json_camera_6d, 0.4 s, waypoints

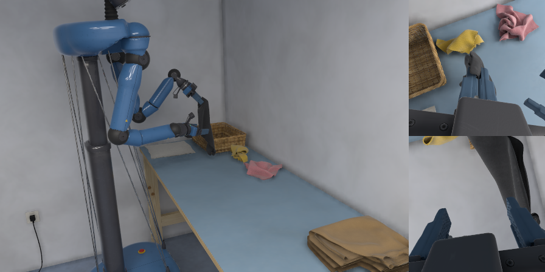R -20 -41 2060, 61 -5 79, -76 -33 56, 80. L -19 -208 2165, 71 68 18, -16 41 -90, 5. Base. Camera 788, -5 -96 -28
{"right": {"position": [-0.020, -0.041, 2.060], "rotation": [-0.237, 0.942, 0.236, -0.758, -0.332, 0.561], "gripper": 0.080}, "left": {"position": [-0.019, -0.208, 2.165], "rotation": [0.683, -0.609, -0.403, -0.164, 0.411, -0.897], "gripper": 0.005}, "base": [0.000, 0.000, 0.000]}

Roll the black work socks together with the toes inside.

{"right": {"position": [-0.026, -0.051, 2.068], "rotation": [-0.396, 0.829, 0.395, -0.705, -0.550, 0.447], "gripper": 0.080}, "left": {"position": [-0.012, -0.209, 2.166], "rotation": [0.637, -0.489, -0.597, -0.337, 0.519, -0.785], "gripper": 0.003}, "base": [0.000, 0.000, 0.000]}
